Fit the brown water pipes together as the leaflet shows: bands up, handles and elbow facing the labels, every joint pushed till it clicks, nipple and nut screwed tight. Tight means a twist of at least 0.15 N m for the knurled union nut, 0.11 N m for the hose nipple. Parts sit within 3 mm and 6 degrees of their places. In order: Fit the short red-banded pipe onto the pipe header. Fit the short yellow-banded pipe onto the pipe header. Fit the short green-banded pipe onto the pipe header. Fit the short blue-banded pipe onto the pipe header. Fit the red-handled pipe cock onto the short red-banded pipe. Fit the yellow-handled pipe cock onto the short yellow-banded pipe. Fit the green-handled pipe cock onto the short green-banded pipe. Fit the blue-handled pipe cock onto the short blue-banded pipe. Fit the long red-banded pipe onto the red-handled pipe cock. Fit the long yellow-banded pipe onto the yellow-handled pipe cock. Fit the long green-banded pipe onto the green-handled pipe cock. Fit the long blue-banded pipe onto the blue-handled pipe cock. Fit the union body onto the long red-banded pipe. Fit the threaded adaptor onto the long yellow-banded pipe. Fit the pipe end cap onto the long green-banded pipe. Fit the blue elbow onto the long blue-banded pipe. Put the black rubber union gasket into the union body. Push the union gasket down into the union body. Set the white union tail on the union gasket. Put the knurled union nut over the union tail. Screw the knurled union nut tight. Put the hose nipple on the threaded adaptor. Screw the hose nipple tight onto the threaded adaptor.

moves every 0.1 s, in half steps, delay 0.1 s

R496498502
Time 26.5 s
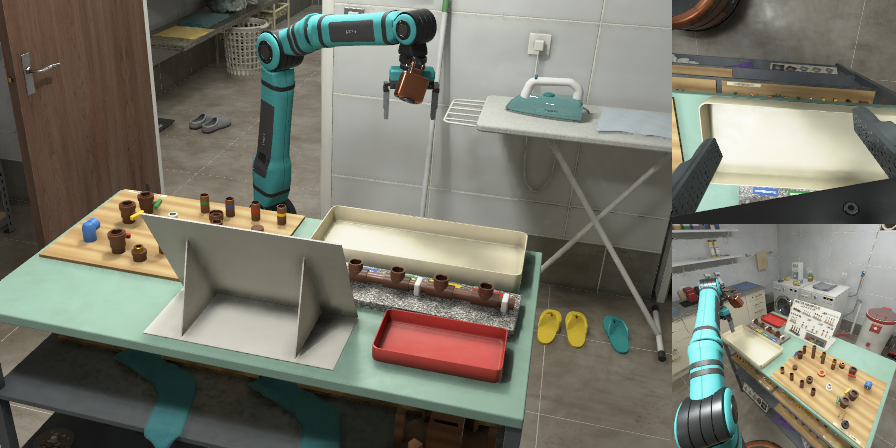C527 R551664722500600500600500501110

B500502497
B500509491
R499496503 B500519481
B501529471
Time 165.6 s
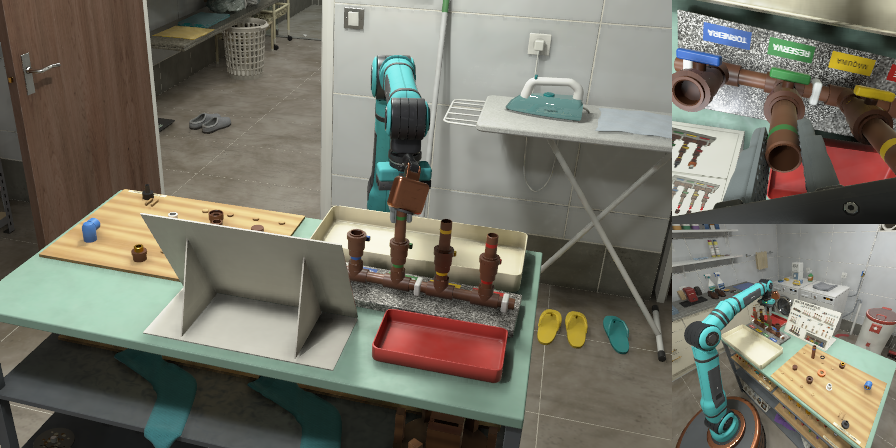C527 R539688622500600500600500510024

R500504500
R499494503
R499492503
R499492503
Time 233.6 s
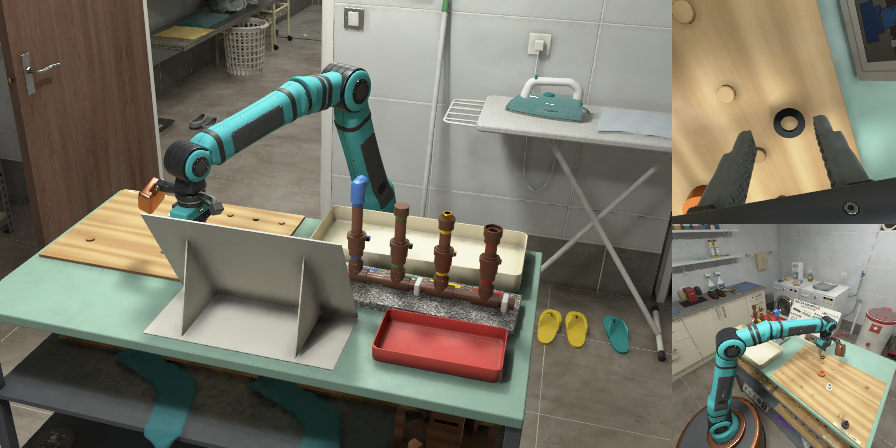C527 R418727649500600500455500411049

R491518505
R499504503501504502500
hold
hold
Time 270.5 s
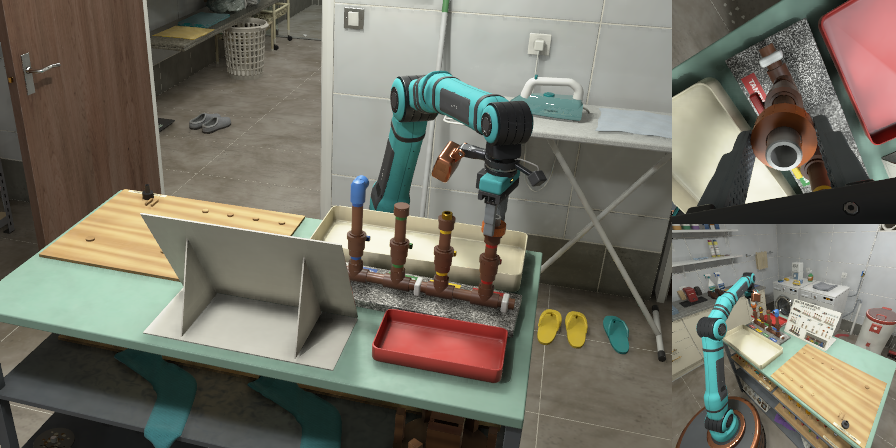C527 R586684605500600500431500428049

R499502503500580500500
hold
hold
hold
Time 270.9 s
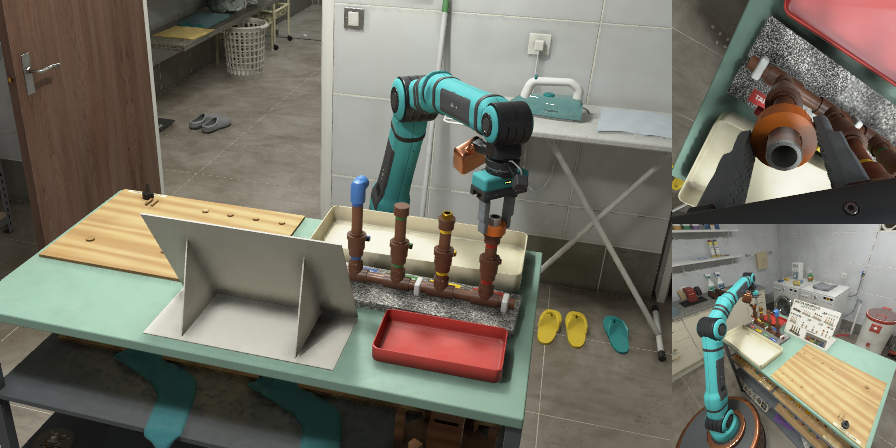C527 R586684605500600500411500455049

hold
R499496503
hold
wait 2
R500498504500500500512
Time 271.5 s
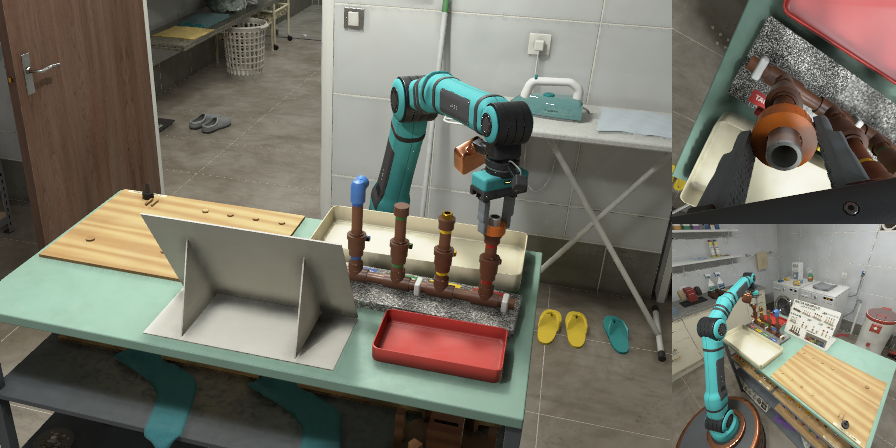C527 R586684605500600500410500455049

hold
R502496504500496500500
R501498502500462500500
R501500502500418500500
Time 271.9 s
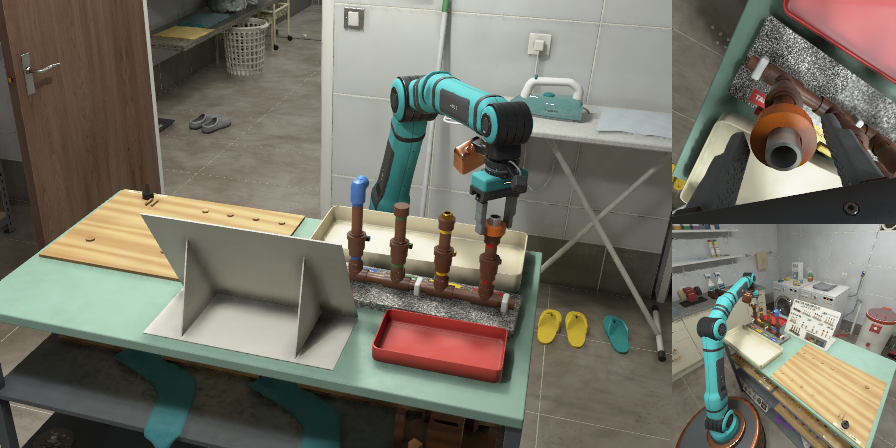C527 R586684606500600500411500455061

R501500502500380500500
R499500503500360500500
R499498503500352500500
R499498503500350500500
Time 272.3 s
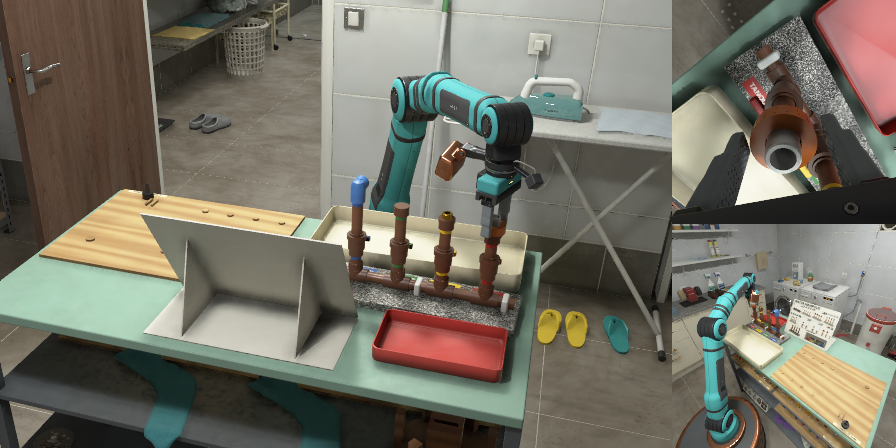C527 R586685605500600501455501411061

R501496502497350499500
R502496504497352499500
R500496504497352499500
R500496504500352500500
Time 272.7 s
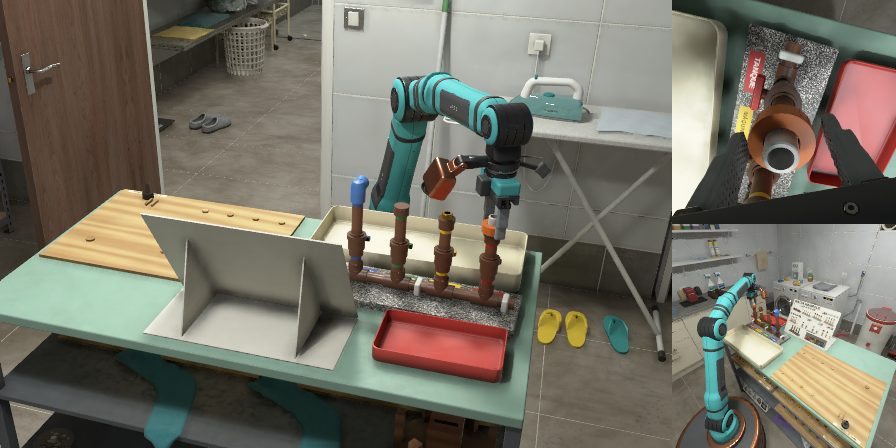C527 R586685605500600500535500406061

R499498503500352500500
R501498502500350500500
R499496503499350498500
R500496504499350498500
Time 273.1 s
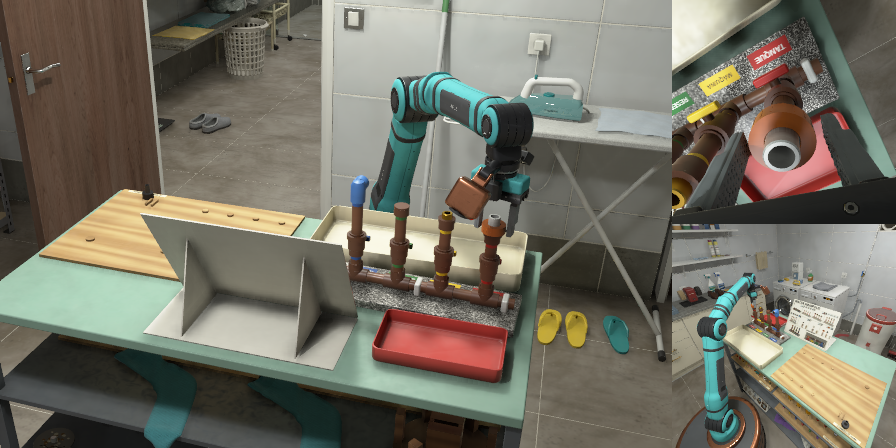C527 R586685605500600501593501462061

R500496504499352498500
R500496504499352498500
R499496503499352498500
R499496503499352498500
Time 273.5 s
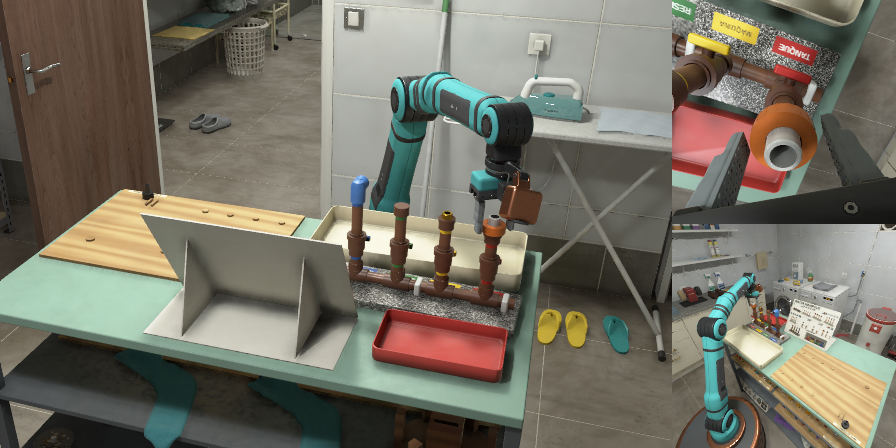C527 R586685605500600500590500543061

R499498503500352500500
R501498502500352500500
R501498502500350500500
R501496502500350500500
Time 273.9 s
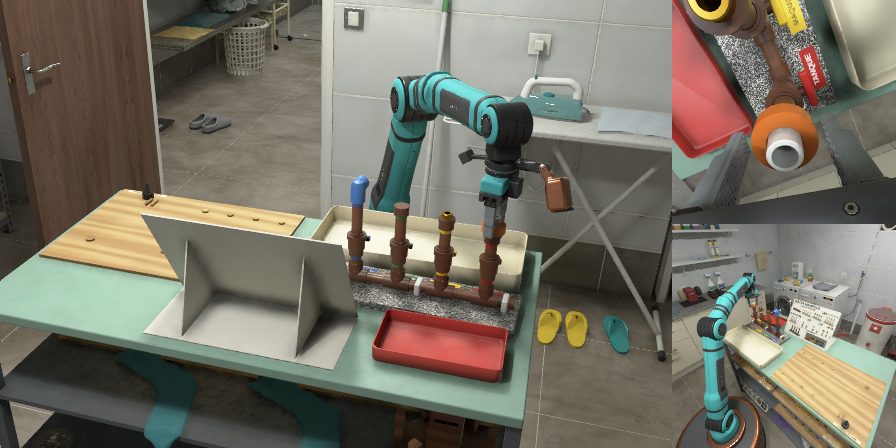C527 R586685605500600500530500595061

R500496504500350500500
R500496504500352500500
R500498504502352499500
R499498503502352499500
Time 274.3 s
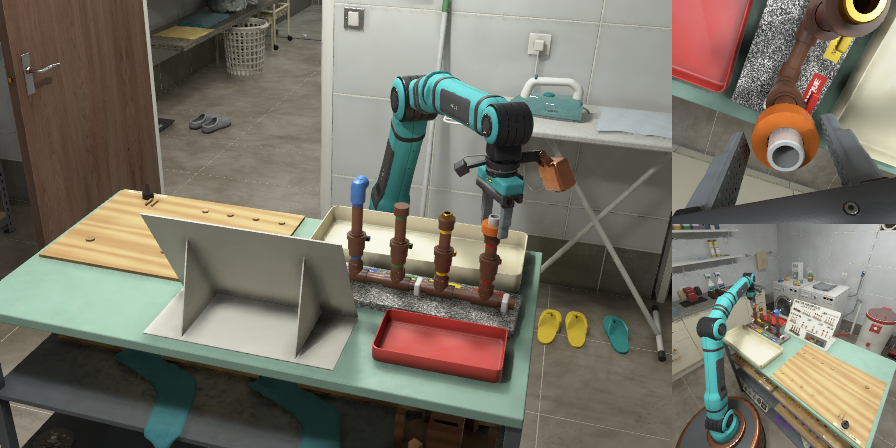C527 R586685605500600499450500586061

R499498503502352499500
R499496503500354500500
R502496504500388500500
R501496502500432500500
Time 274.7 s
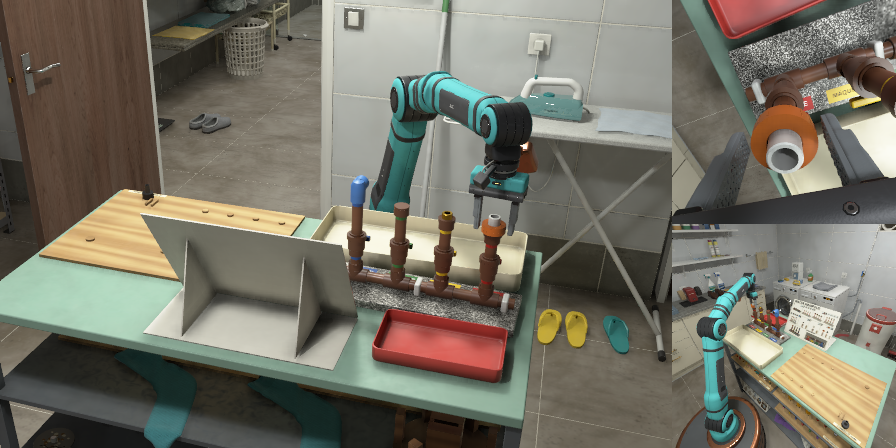C527 R586685605501600500403501523061

hold
R499498503501492502460
R500498504499500503460
R500496504498502501460
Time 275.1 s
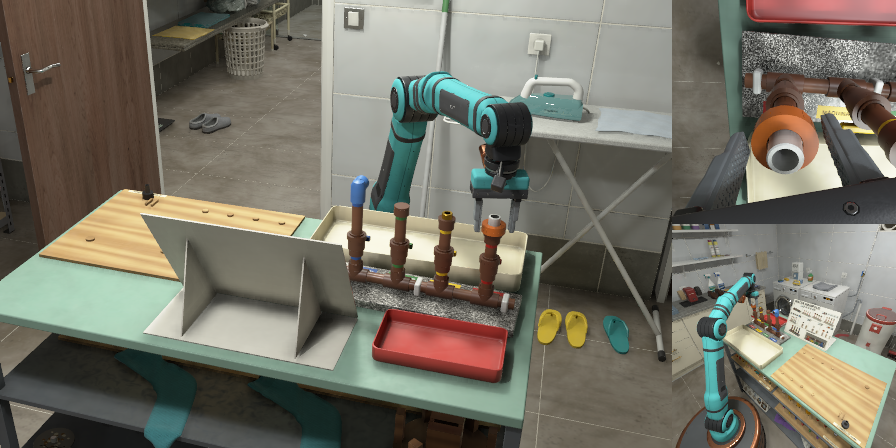C527 R586685605500600500400500502048

R500496504498502501490
R499496503500504500490
R499496503500536500490
R499496503500582500500
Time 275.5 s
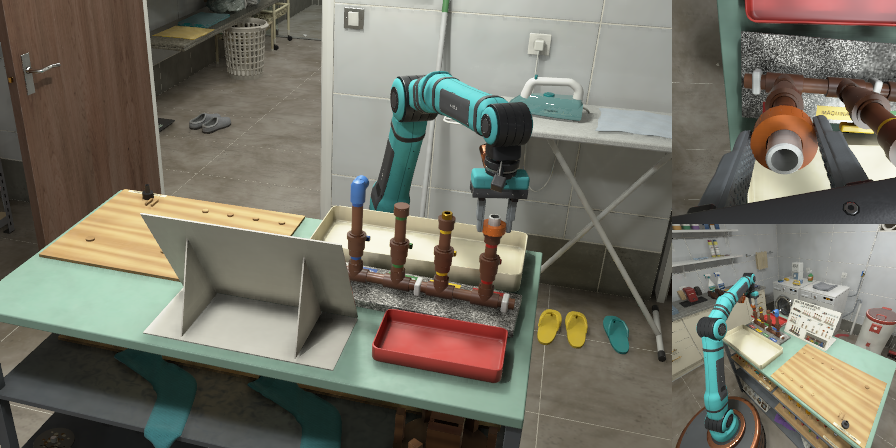C527 R586685605500600500400500504048

R500496504500622500500
R500498504500642500500
R502498504500646500500
R502498504500648500500
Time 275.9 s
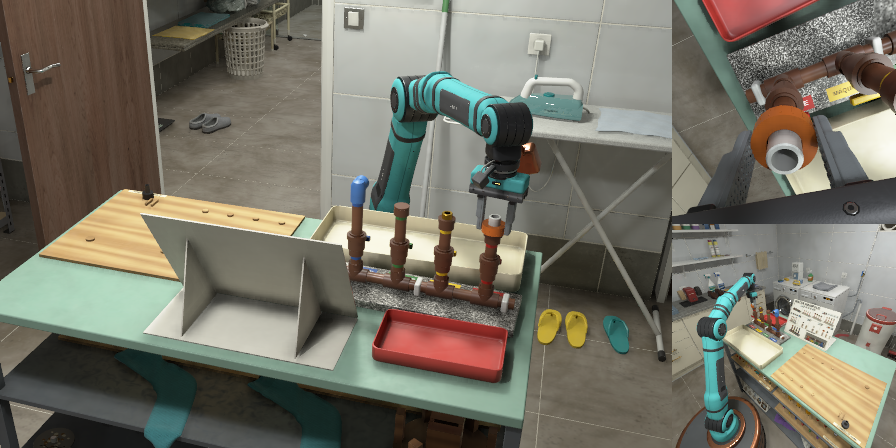C527 R586685605500600500422500562048

R502498504500648500500
R502498504500648500500
R502498504500648500500
R501498502500648500500
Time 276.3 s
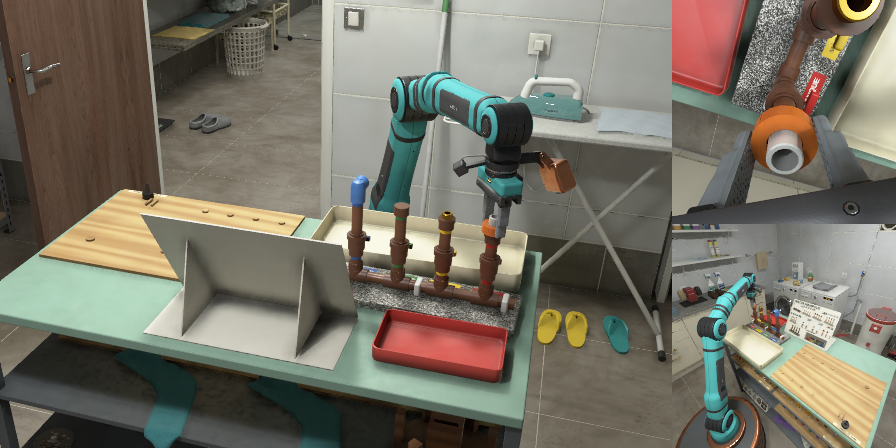C527 R586685605500600500492500600048

R501498502500650500500
R501498502500650500500
R501498502498650501500
R501498502498648501500
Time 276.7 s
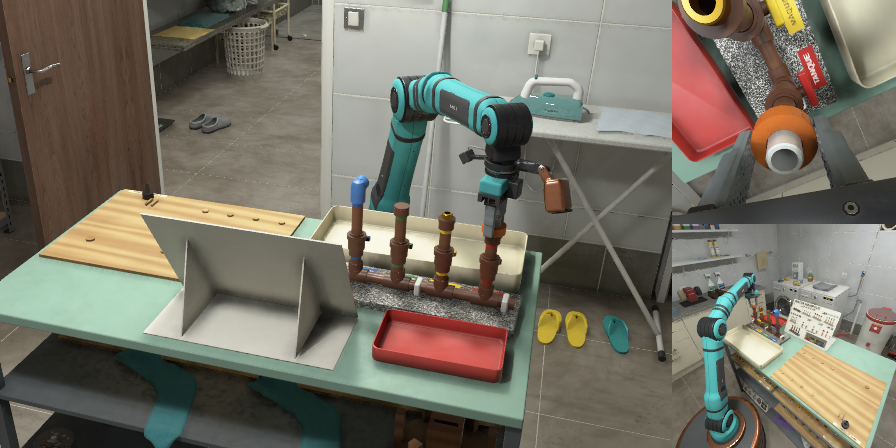C527 R586685605500600501569500573048

R501498502498648501500
R501498502500648500500
R501498502500650500500
R501498502500650500500
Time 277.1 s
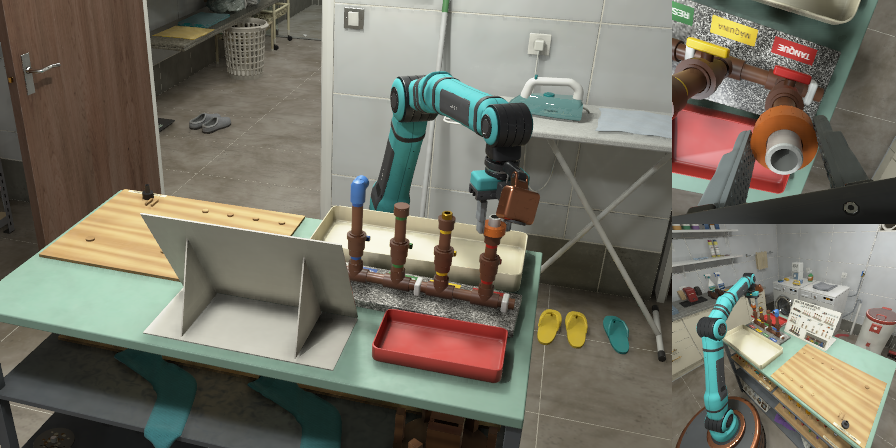C527 R586685606500600500600500499048

R501498502498650501500
R501498502498648501500
R501498502498648501500
R500496500500648500500
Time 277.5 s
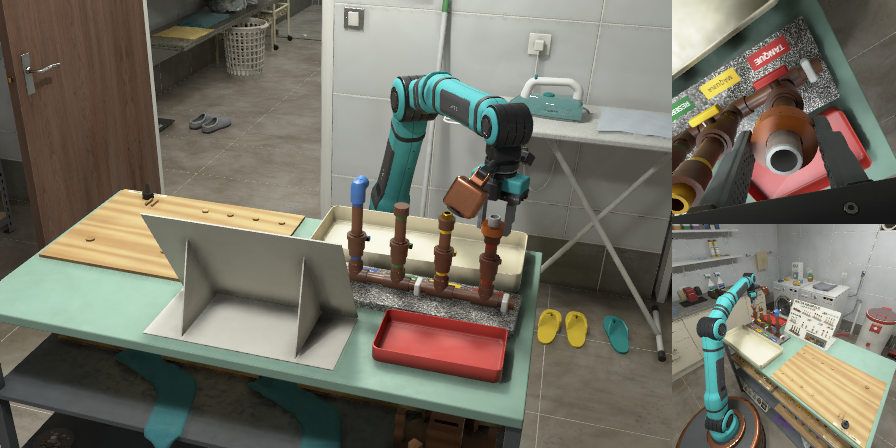C527 R586685606500600500567500426048

R500498500500650500500
R498498501500650500500
R499498503498650501500
R499498503498648501500
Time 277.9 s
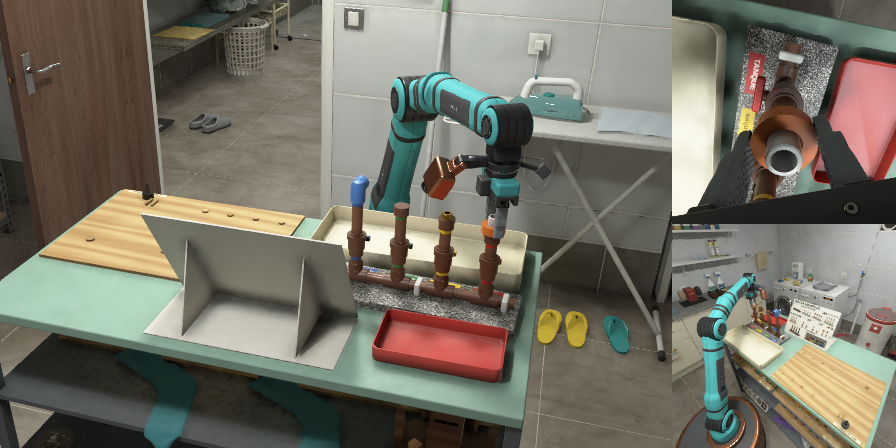C527 R586685605500600500490500400048

R499498503500648500500
R499496503500646500500
R499496503500612500500
R499496503500568500500
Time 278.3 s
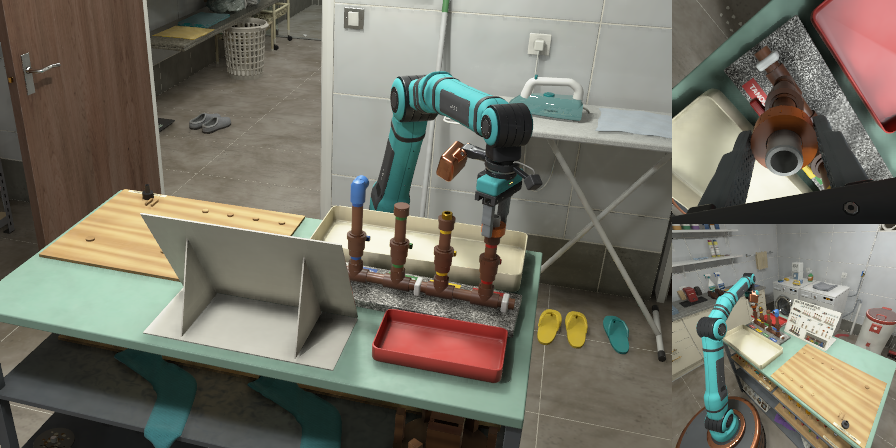C527 R586685605500600500421500439048

hold
hold
hold
hold
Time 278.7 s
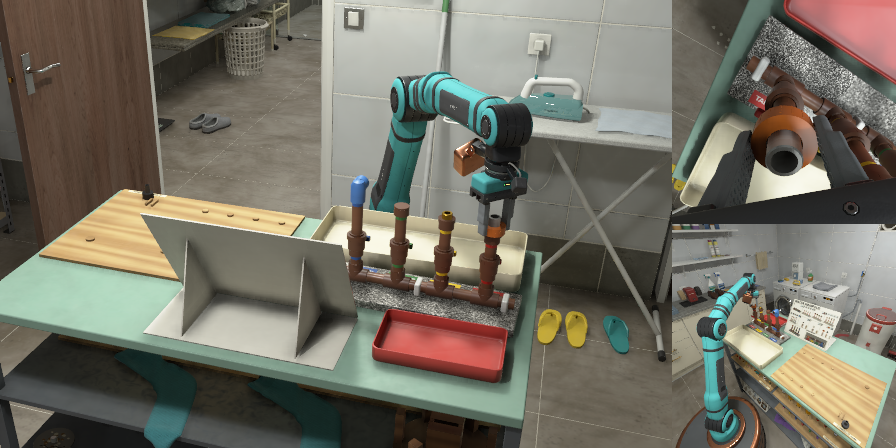C527 R586685605500600500410500456048

R499496503500500500513
hold
hold
hold
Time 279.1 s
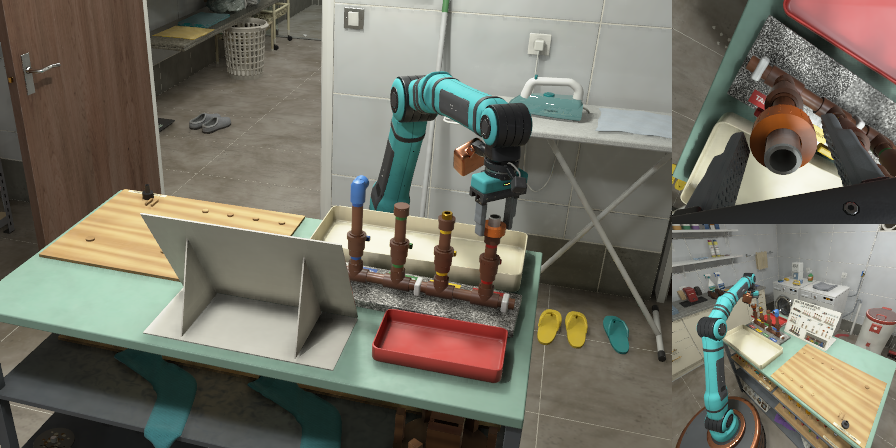C527 R586685605500600500410501456061

R502498504498482501500
R502498504498440501500
R502498504498396501500
R499496503500366500500
R499496503500356500500
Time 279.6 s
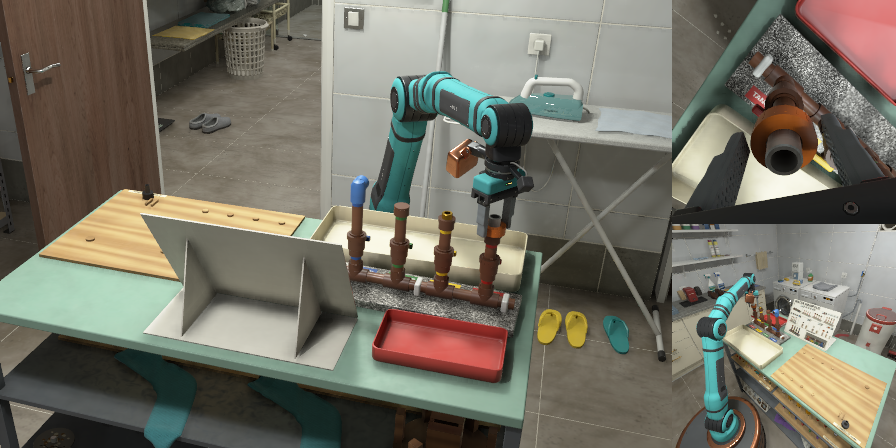C527 R586685605500600500430500428061

R499496503500352500500
R500496504500352500500
R500498504498350501500
R502498504498350501500
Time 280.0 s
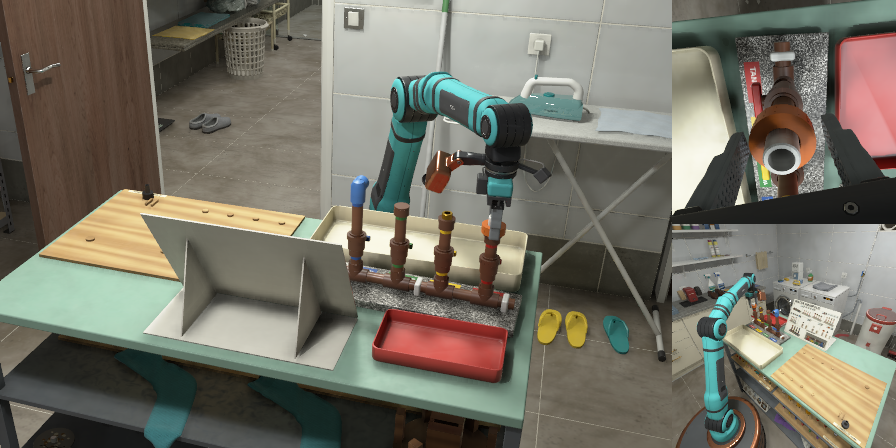C527 R586685605500600501505501400061

R501498502498350501500
R501496502500352500500
R499496503499352498500
R500496504499352498500
